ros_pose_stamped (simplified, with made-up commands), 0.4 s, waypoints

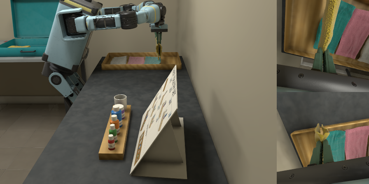R 583 -96 204, -1 0 -100, -100 3 1, 4. L 588 95 205, 0 -1 -100, -100 4 0, 4. Base. Camera 391 -1906 624, 2 92 -40, 100 -3 -2
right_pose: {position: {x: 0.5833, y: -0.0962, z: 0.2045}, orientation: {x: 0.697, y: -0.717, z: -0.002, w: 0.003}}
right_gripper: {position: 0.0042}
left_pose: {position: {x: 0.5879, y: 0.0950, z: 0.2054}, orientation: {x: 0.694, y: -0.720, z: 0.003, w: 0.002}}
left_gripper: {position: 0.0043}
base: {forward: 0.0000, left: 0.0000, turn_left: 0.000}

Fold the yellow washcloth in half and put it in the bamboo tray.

right_pose: {position: {x: 0.5937, y: -0.0918, z: 0.2040}, orientation: {x: 0.695, y: -0.719, z: 0.010, w: -0.008}}
right_gripper: {position: 0.0030}
left_pose: {position: {x: 0.5995, y: 0.0994, z: 0.2049}, orientation: {x: 0.691, y: -0.723, z: 0.014, w: -0.008}}
left_gripper: {position: 0.0014}
base: {forward: 0.0000, left: -0.0001, turn_left: 0.000}
